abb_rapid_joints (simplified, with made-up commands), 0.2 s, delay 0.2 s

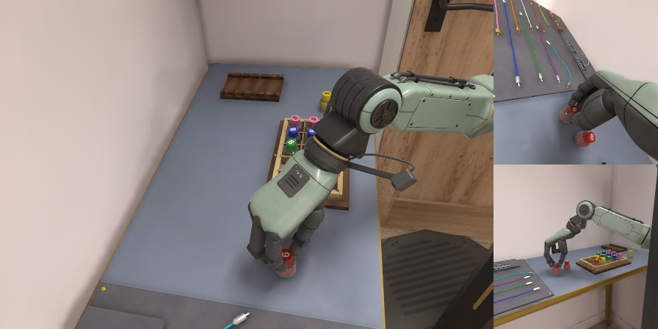R joints -100 3 110 5 -72 -8, -49 505 58, -2 6 -100, -31 95 7, 13, tips 19 39 149, 31 72 150, 8 71 150, -13 48 73. Torso joints 634. Base. Camera -350 592 574, 70 -9 -71, -21 -97 -8
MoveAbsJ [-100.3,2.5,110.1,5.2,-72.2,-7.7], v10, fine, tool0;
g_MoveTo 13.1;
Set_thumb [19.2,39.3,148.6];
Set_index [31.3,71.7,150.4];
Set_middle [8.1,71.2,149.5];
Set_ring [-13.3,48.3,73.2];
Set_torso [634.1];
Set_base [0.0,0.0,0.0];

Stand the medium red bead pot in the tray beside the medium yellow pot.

MoveAbsJ [-95.9,2.6,120.2,7.8,-82.6,-10.5], v300, fine, tool0;
g_MoveTo 0.1;
Set_thumb [21.1,50.7,145.8];
Set_index [30.0,65.1,148.5];
Set_middle [8.1,67.7,148.0];
Set_ring [-13.3,49.4,69.3];
Set_base [0.1,0.0,0.0];
